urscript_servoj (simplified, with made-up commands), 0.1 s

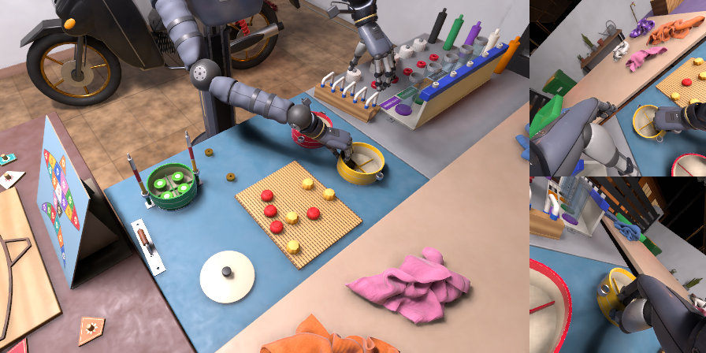R joints 48 3 -53 48 63 -35 -32, 665 59 41, 15 19 -97, 59 77 25, 0, tips 17 40 123, 21 54 125, 4 50 123, -12 49 121, -27 55 109. L joints 68 29 -56 95 42 -91 50, 630 127 293, 0 0 -100, -100 0 0, 96, tips 15 12 123, 21 -106 124, 4 -106 125, -13 -107 122, -28 -104 102. Torso joints 719. Base. Camera 1145 -573 818, -53 37 -76, 56 83 1
right: servoj([0.8451, 0.0602, -0.9246, 0.8453, 1.1063, -0.6191, -0.5598])
right: rq_move(255)
right: set_thumb([0.017, 0.040, 0.123])
right: set_index([0.021, 0.054, 0.125])
right: set_middle([0.004, 0.050, 0.123])
right: set_ring([-0.012, 0.049, 0.121])
right: set_little([-0.027, 0.055, 0.109])
left: servoj([1.1945, 0.5043, -0.9791, 1.6537, 0.7244, -1.5826, 0.8701])
left: rq_move(0)
left: set_thumb([0.015, 0.012, 0.123])
left: set_index([0.021, -0.106, 0.124])
left: set_middle([0.004, -0.106, 0.125])
left: set_ring([-0.013, -0.107, 0.122])
left: set_little([-0.028, -0.104, 0.102])
set_torso([0.719])
set_base([0.000, 0.000, 0.0000])

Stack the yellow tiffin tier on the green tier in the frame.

right: servoj([0.8500, 0.0749, -0.9265, 0.8872, 1.0817, -0.6387, -0.5166])
right: set_thumb([0.020, 0.075, 0.103])
right: set_index([0.019, 0.030, 0.113])
right: set_middle([0.005, 0.043, 0.119])
right: set_ring([-0.011, 0.044, 0.119])
right: set_little([-0.027, 0.055, 0.108])
left: servoj([1.1943, 0.5046, -0.9792, 1.6555, 0.7241, -1.5835, 0.8711])
